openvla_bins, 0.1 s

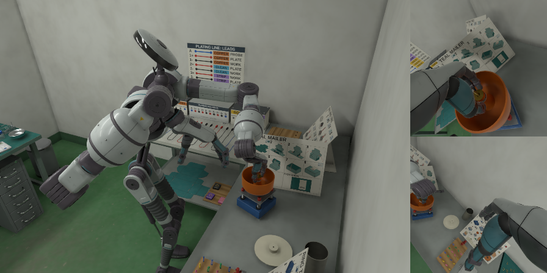R -10 79 960, 4 86 51, 99 2 -11, 119, tips 21 -14 152, 30 130 154, 6 130 155. L 265 201 1466, 4 87 50, -54 43 -72, 35, tips 22 -30 153, 33 -86 154, 9 -85 154. Base. Camera 1127, -3 -86 -51

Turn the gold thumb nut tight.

128 128 128 128 128 128 255 128 128 128 128 128 128 128 128 128 128 128 128 128 130 129 62 128 127 128 128 128 128 128 129 128 128 128 128
